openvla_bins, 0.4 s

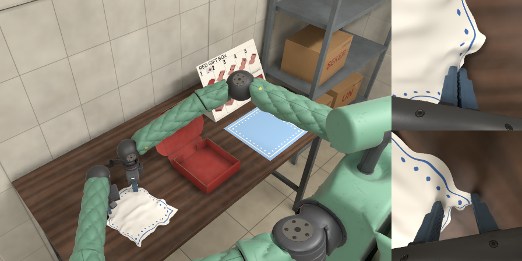R -260 231 1526, 1 74 67, -23 -66 72, 42. L -350 322 1427, 0 74 67, -91 28 -31, 2. Base. Camera 1214, 0 -74 -68

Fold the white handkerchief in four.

129 130 126 128 127 129 67 128 128 128 128 128 128 0 128 128 128
